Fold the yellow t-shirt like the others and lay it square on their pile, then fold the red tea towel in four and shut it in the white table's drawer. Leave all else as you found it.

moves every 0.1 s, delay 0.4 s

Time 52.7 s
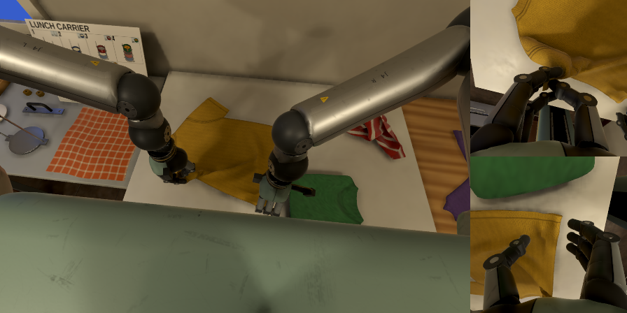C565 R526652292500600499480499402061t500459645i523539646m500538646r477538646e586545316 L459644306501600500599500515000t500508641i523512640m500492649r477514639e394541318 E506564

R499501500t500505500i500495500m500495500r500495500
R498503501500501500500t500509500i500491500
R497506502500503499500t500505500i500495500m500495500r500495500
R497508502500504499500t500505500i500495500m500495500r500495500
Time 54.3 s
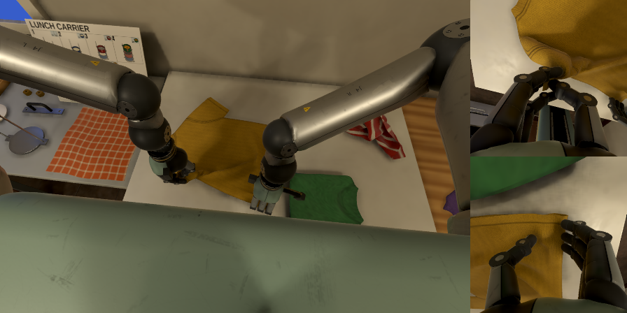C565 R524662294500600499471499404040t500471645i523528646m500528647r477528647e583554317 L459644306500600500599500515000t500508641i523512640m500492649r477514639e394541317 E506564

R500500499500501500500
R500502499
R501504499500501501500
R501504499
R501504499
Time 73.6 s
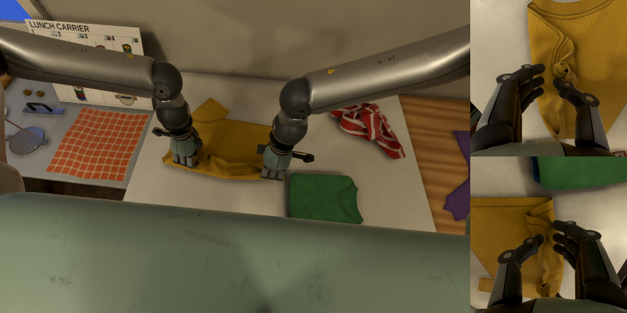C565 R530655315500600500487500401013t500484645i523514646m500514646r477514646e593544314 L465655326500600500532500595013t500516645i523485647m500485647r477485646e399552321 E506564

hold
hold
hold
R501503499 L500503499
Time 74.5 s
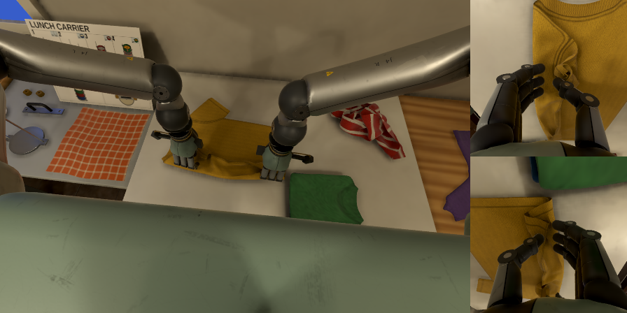C565 R530656314500600500487500401013t500484645i523514646m500514646r477514646e593545314 L465656326501600500527500596013t500516645i523485647m500485647r477485646e398553320 E506564

R501511500 L500510498500500501500
R501508500 L500508498
R501505500 L500505497t500501501
R501502499r500501500 L499503497
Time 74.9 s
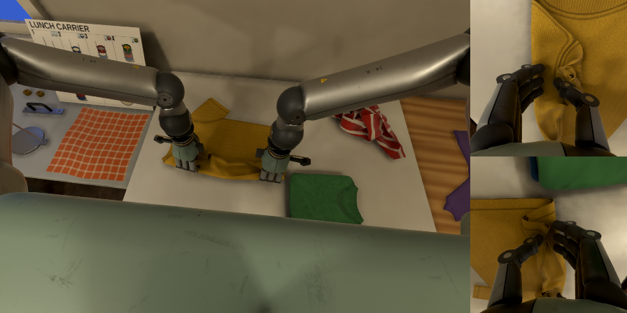C565 R529661315500600500487500401013t500484645i523514646m500514646r477514646e592549314 L465662325500600500527500596013t500516645i523485647m500485647r477485646e399556320 E506564

L499502498t500502502
Rt500498501 Lt500503502
R500501498 L500502498
L499501498
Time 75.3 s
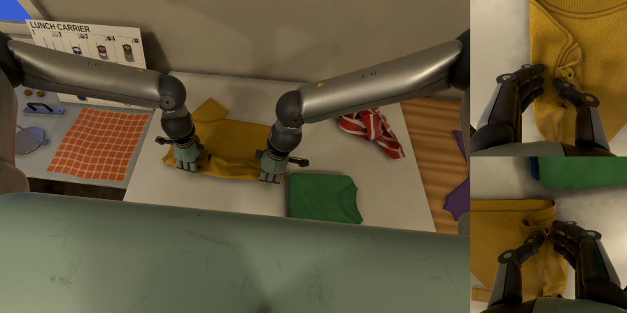C565 R529664316500600501487501401012t500485644i523515646m500514646r477514646e592551315 L465663326500600501527499596012t500515644i523485647m500485647r477485646e400557321 E506564

Lt500503502
R501501499t500497501 L500501498t500503502
Rm500501500
Rt500497502 Lt500503501
Rm500501501 Lt500503501
hold
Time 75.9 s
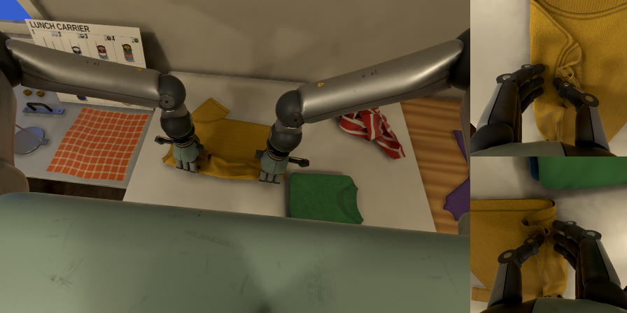C565 R529664316500600501487501401012t500485644i523515646m500514646r477515646e592551315 L465662325500600500527500596013t500516645i523485647m500485647r477485646e400557321 E506564

Rr500500501 Lt500503501
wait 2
Rt500493501i500503500m500503500r500503500 L500501499t500507501i500497500m500497500r500497500
R501501501t500488501i500506500m500507499r500508499 L500501501t500511501i500493500m500494500r500493500
R501501502t500483501i500509500m500512499r500513499 L501501502t500516500i500490500m500491500r500490500
R501501503t500480500i500511500m500514499r500516499 L501501503t500520500i500489500m500489500r500489500
R501501503t500478499i500512500m500512500r500512500 L501501503t500522499i500489500m500488500r500489500
R501502503t500477498i500512500m500510500r500509500 L501501503t500523498i500488500m500486500r500488500
R501501502t500477498i500512500m500510501r500509501 L501501503t500523498i500488500m500488500r500488500
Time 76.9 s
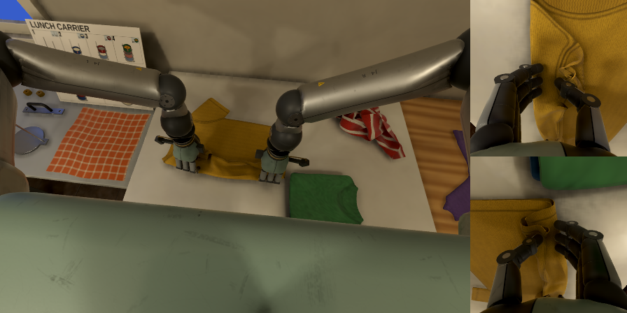C565 R530663316500600501487501401021t500480645i523518646m500519646r477519646e592551315 L465662326500600500527500596020t500520645i523481647m500482647r477481646e400557321 E506564

R501501502t500479498i500512500m500510501r500510501 L501501502t500521498i500488500m500488500r500488500
R501501503t500481497i500512500m500511500r500511500 L501500502t500520498i500488500m500489500r500488500
R501500502t500483498i500512500m500511500r500511500 L501500502t500517498i500488500m500489500r500489500
R501500502t500485498i500511500m500512500r500511500 L501501503t500515498i500489500m500489500r500489500
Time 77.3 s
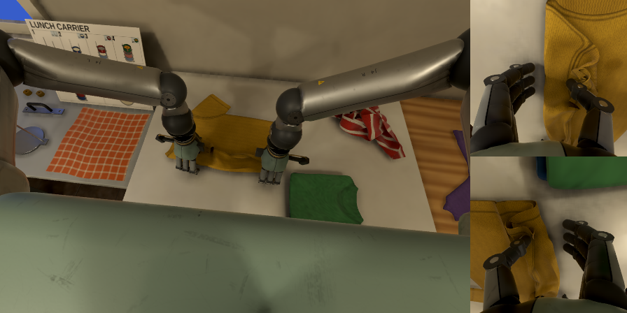C565 R530664317500600501487501401057t500458644i523532647m500533646r477533646e592551314 L465663327500600500527500596056t500541644i523468647m500467647r477468646e401557321 E506564

R500501503t500486499i500511500m500512500r500512500 L501501502t500513498i500489500m500488500r500489500
R500501502t500488499i500511500m500511500r500512500 L502500502t500512499i500489500m500488500r500488500
R500500502i500509499m500509499r500509499 L502500502t500511499i500488500m500488500r500488500
R501501502t500497500 L501501502t500511499i500488500m500489500r500488500
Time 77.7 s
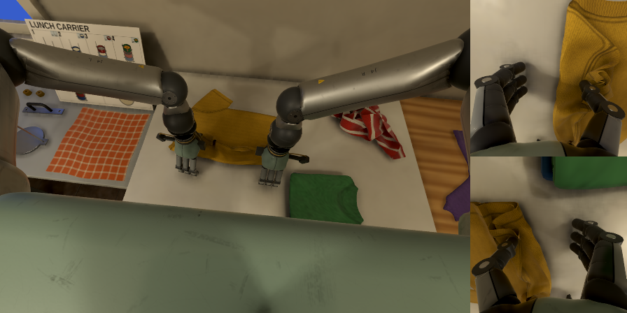C565 R530664318500600500487500401091t500437642i523547647m500546647r477546647e592551314 L465663328500600500527500596091t500563642i523453647m500454647r477454647e401557321 E506564

R501501502t500502502i500503500 L501501502t500507499i500489499m500489499r500489499
R501501502t500505502m500501500r500501500 L501501502t500503501i500490500m500489500r500489500
R501501503t500507502 L501501502t500497503i500492499
R501502502t500508503 L501500502t500493505m500496500
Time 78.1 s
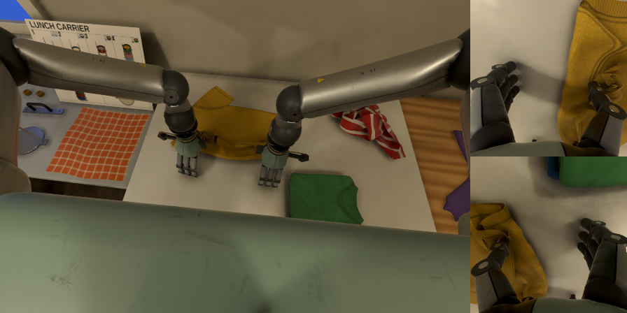C565 R530664320500600500487500401117t500424641i523559647m500559647r477559647e592551314 L466663330500600500527500596120t500577640i523439647m500439647r477439647e402557322 E506564

R501502502t500508503 L501500503t500491506i500499500
R501501502t500509503 L501502503t500490505
R501502502t500509503 L501502503t500490505
R501502502t500509503 L501502502t500491504
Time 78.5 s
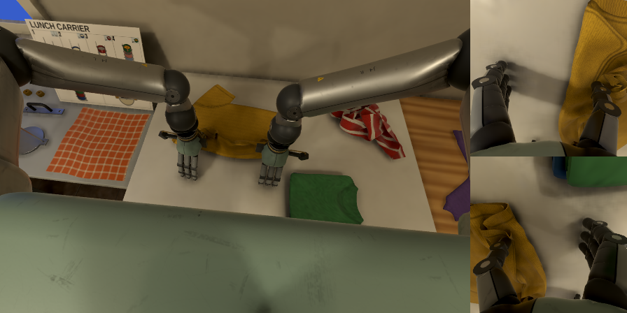C565 R530664322500600501487501401115t500428642i523561647m500561646r477561646e592551314 L466664331500600500527500596126t500581641i523427647m500426647r477426647e402558322 E506564

R501502502t500509502 L500502502
R501503502t500508502 L500503502
R501503501t500507501 L501503502t500496501
R501502501 L501502502t500497501
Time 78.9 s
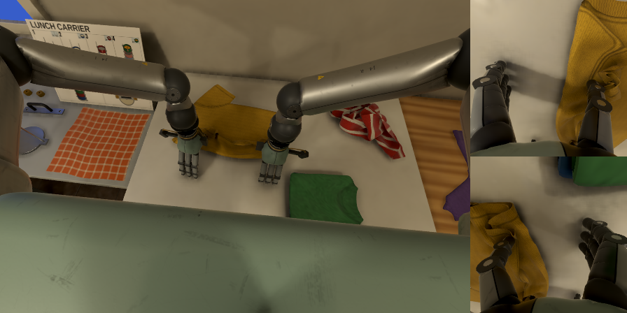C565 R530664323500600502487502401109t500434644i523561647m500561646r477561646e592551315 L467663333500600502527499596126t500574646i523426647m500426647r477426647e403557323 E506564

R501502502t500505501 L500502502t500499500
R501502502 L500502502
R501502502 L501502502t500501500
R501502502t500501501 L501502503t500501500
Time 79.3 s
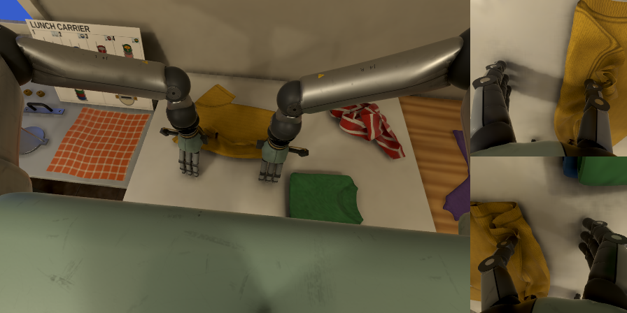C565 R531664325500600502487502401105t500438645i523561647m500561646r477561646e592551315 L467663334500600502527498596126t500571647i523426647m500426647r477426647e403557323 E506564

R501502502t500499500 L501502503
R501502502t500498500 L501501502t500500499
R501502501t500497500 L501501502
R501502501t500496500 L501502502
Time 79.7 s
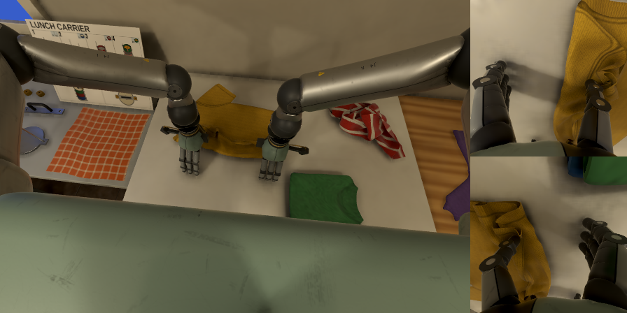C565 R531664326500600502487502401101t500442646i523561647m500561646r477561646e592550315 L468663335500600501527499596126t500573646i523426647m500426647r477426647e404557323 E506564

R501501500t500496500 L501502502
Rt500496499 L501501502t500500501
R501502499 L501501503t500499501
Rt500497499 L500501503
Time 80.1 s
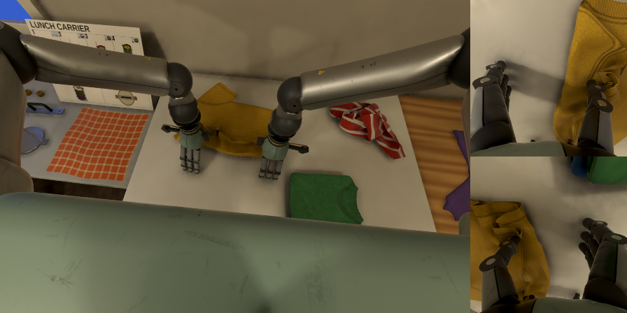C565 R531664327500600501487501401102t500441646i523561647m500561646r477561646e592550315 L468663337500600501527499596126t500575645i523426647m500426647r477426647e404557323 E506564

L500501502
L501502502t500498501
L501502502
hold
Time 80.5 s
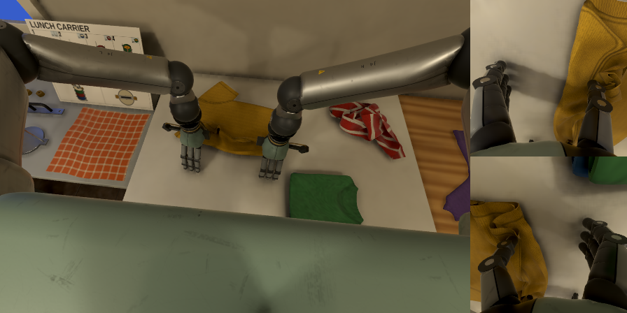C565 R531664327500600501487501401105t500438645i523561647m500561646r477561646e592550315 L468663338500600501527499596126t500576645i523426647m500426647r477426647e405557324 E506564

Lt500497501
hold
Rt500500501
hold
